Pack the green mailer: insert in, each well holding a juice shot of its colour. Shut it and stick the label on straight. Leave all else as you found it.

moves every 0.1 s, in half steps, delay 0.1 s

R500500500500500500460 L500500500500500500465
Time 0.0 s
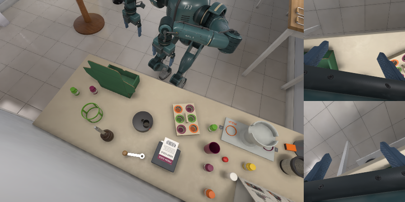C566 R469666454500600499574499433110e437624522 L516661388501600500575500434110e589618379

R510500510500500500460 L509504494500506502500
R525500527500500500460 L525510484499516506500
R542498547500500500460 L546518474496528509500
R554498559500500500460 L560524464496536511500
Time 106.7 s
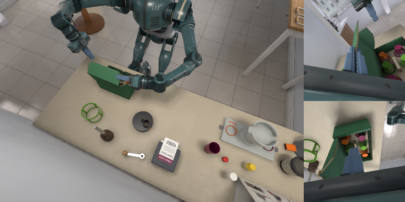C566 R416657388535592484542500591000e383630467 L457647350404511527526575561002e560660387

hold
hold
L500502500500500500528
hold
hold
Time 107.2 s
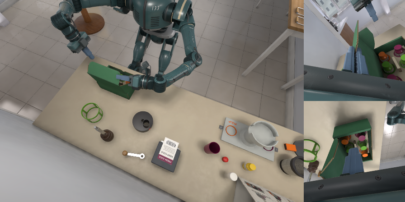C566 R416657388535592484542500591000e383630467 L457647350405511528527574561013e560660387

hold
hold
hold
hold
L515500497
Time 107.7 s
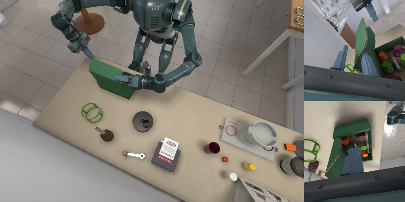C566 R416657388535592484542500591000e383630467 L457647350405511528526574561030e560660387

L534500490
L552498485
L558494483
L552494483
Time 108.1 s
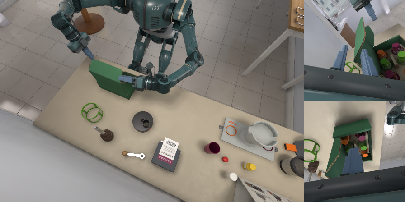C566 R416657388535592484542500591000e383630467 L465647348405511527526574561030e565661388

L537496489
L520498494
hold
hold
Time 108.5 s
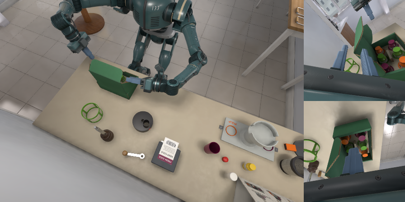C566 R416657388535592484542500591000e383630467 L472646346405511528526574561030e568660388

hold
R502498509502486500524 L508506514489502492494
R504496521504466501500 L518514526475504481500
R507494536506444501500 L527522538463508471500e542468506
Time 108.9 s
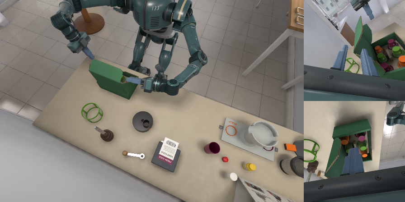C566 R416656390535593487535500594007e383630466 L473647347405516528530576557024e570659389

R510492547508424501500 L530530544456510465500e544462506
R510492553510410502500e520478479 L528536546450510462500
R508492552510404502500e525452484 L522538543451510460500
R505494548510402502500e533434488 L517542538451512460500
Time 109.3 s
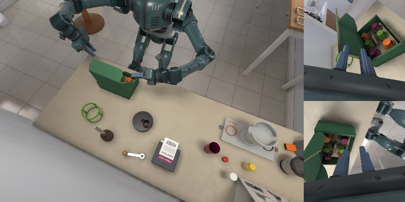C566 R418655400534593512480494598024e387625463 L478654356416548523553580528024e579651390

R504498543510402502500e537434489 L512544535451512460500
R502502535510402502500e543436488 L505546527450510462500
R501504529510400502500e549436487 L500544522450510462500
R500506520508402501500e551440489 L496544520451510460500
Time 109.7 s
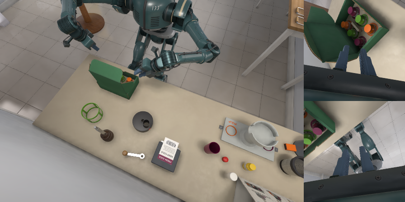C566 R419655408514592536421488560024e396611460 L480663363435576506576565496024e579645390

R500510512508402501500e543456490 L493544517451510460500
R499514506508402501500e536468491 L489546514450510462500
R498516500510400502500e526480491 L486548512450510462500
R499516494510400502500e515490495 L482548511452510462500
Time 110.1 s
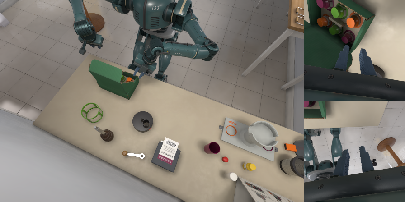C566 R418657410483590540402484492024e404604459 L479673367459589480589535472024e572640388

R500518488508402501500 L478544508458510466500
R501520484508402501500 L483534505466506473500
R502520478510402502500 L489522504477504481500
R503522474510402502500 L493510503489502492500
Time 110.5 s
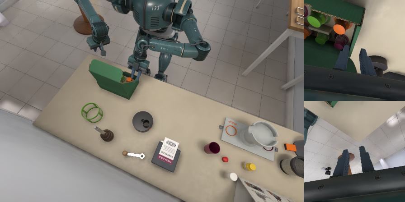C566 R419661408456587523432485428024e404604459 L475681368478587457592504461024e561639386

R505526472508402501500e483502513
R508528469508402501500e481502517 L500500500500500500500
R511528465510402502500
R513532464510402502500e465528514
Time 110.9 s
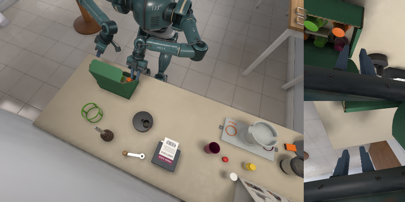C566 R420667401448585493497489401024e400605462 L474681368479586454592501460024e560639385

R513534462510402502500
R516536460508406501500
R516534460508408501500
R515532466507420503500
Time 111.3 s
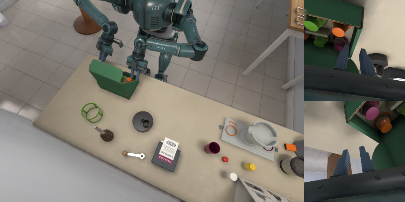C566 R423674393462586465563496422024e391612465 L474681368479586454592501460024e560638385

R511526472506436503500
R510518479504454501500
R507512487502468500500
R503506494502484500500
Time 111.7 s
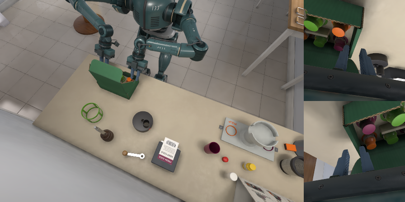C566 R425679388478587455589500455024e388617467 L474681368479587454592501460024e560638385

hold
R500500500500500500500
hold
R502500498500500500540 L502500498
R517502485505500497540 L513494494
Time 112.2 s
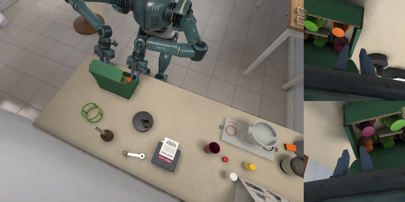C566 R425679387480587454591500459024e387617467 L474681368479587454592501460024e560639385

R537504466509500496540 L529486487
R561506448513502494538 L547474478
R573508436516502493500e574504422 L558468472
R568514442516500493500 L560468473
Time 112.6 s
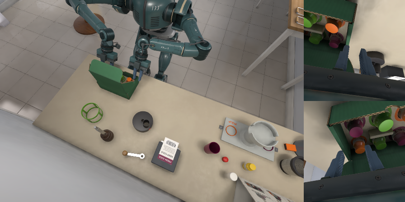C566 R435680379483591461591500459056e398618454 L482678365479586454592501460024e569637387

R556520454514500492500 L553472476
R534530470509500496500 L538478483
R517538485 L525486488
R505544495 L513494494
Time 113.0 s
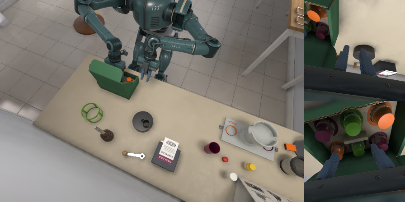C566 R445685371486594470591500459072e408622446 L492672361479587454592501460024e577637390

R502546498
R502542500
R500536502 L500500500
R500520500
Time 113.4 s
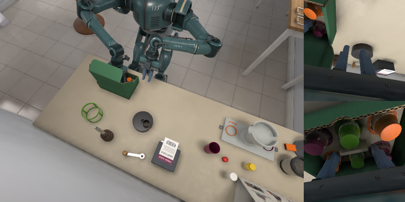C566 R446695370486594469591500459072e408627444 L493672360479587454592501460024e578637390

R500508500
R500500500
hold
R500498500500500500482
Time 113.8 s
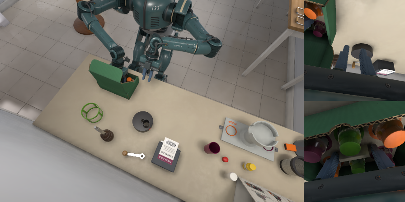C566 R446696370486594469591500459072e408627444 L493672360479587454592501460024e578637390

hold
R500500500
hold
hold
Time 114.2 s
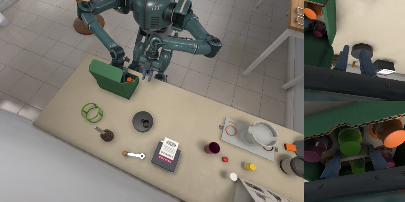C566 R446696370486594469591500459059e408627444 L493672360479587454592501460024e578637390

R500498500
R500494500
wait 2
R502500500
R502502500
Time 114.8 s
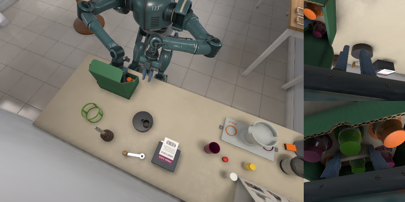C566 R446696370486594469591500459059e408627444 L493672360479587454592501460024e578637390

hold
R500500500
hold
hold
R500498500
R500494500
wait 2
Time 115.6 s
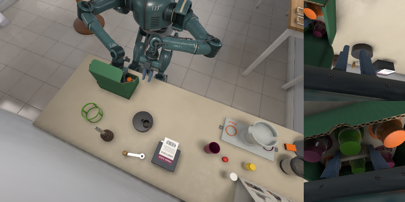C566 R446696370486594469591500459059e408627444 L493672360479587454592501460024e578637390

R500500500
R502504500
hold
hold
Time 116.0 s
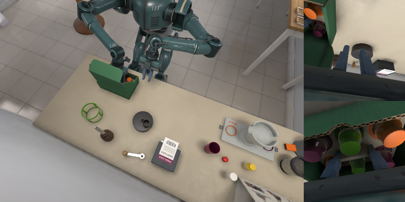C566 R446696370486594469591500459058e408627444 L493672360479587454592501460024e578637390

hold
hold
hold
R502502502
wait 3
R500502500500500500518
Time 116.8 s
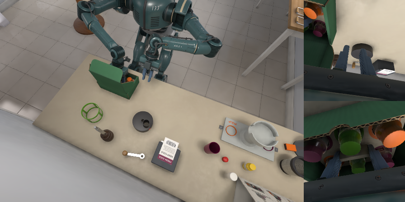C566 R446696370486594469591500459058e408627444 L493672360479587454592501460024e578637390

hold
R500500500
hold
R500486500 L491504502
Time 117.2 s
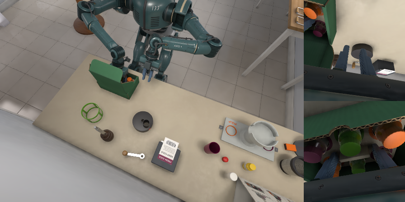C566 R446697371486594469591500459076e408627444 L493672360479587454592501460024e578637390

R498464500 L478510506e483494495
R493440503 L461520515
R486420510498500502500 L445526522
R469428527493500503500 L436532525
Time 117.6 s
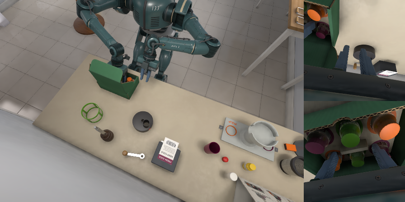C566 R445688371486594469591500459076e406622447 L487675362479587455592501460024e571637388

R444460548487500506500 L441530523
R427488562484500507500e429474574 L452524519
R429496562484500507500 L465518514
R441498552487500506500 L480510508
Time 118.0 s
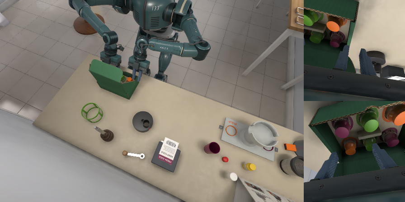C566 R433680381482590460591500459076e393616461 L475680367480587454592501460024e560638386

R458500537491500504500 L491504504
R475500524495500503500
R490500508
R498500502
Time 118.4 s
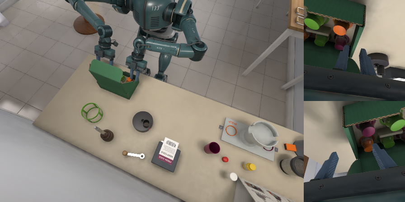C566 R425679388480587454591500459076e387616468 L473681367479587454592501460024e559639385

hold
hold
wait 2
R498498498
hold
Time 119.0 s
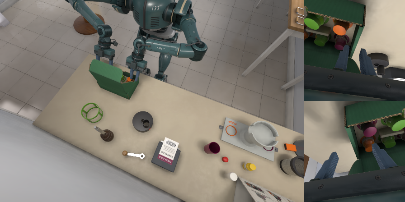C566 R425679388480587454591500459076e387616468 L473681367479587454592501460024e559639385

hold
hold
R496494499500512490460 L504488491498512502500
R494484501500528480460 L509474483495524503500
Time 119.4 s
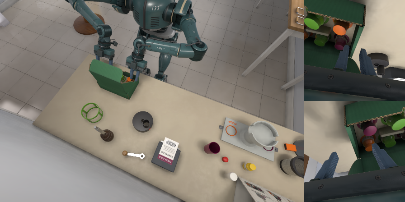C566 R425679388481587455590497456072e387616468 L474681367478586454590501457024e561639386

R490474500498546467460 L512466480495530505500
R486466499498562457461 L510464478495532507500
R484462499497570451500e488498520 L510462478495534507500
R486462499498574449500e488498520 L512464478495534505500
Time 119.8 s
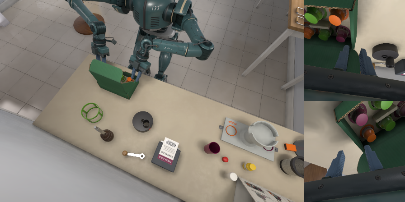C566 R422672388490591460560474425036e385617471 L476673362464583458578502437024e570638387

R488462500498574449500e485502524 L512464478495534505500
R488466498498574447500e486506522 L512464478495534505500
R489468496496574446500e485506524 L512464480495534507500
R489468496496574448500e487502524 L508470479495534507500
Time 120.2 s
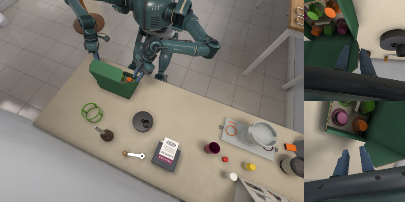C566 R420664387505592460500460408024e382617476 L479665358451580466560503420024e578638390

R489472496498574449500 L500484478497530506500
R489472494498574447500 L492498478497524504500
R481468492498572449500 L481518482498514502500
R475464493496572448500 L472534485
